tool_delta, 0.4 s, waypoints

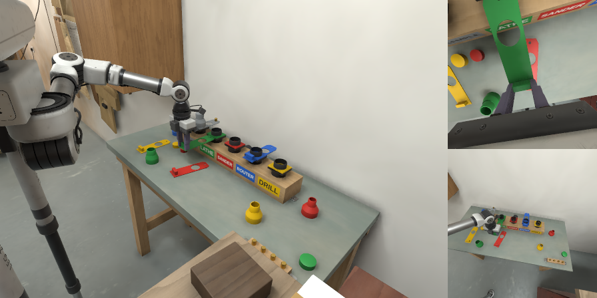R -144 532 964, 1 100 0, 68 0 -73, 33. Base. Camera 640, 2 49 87, 100 -3 0

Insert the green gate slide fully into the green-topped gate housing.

R573500500500500500488 B500500500
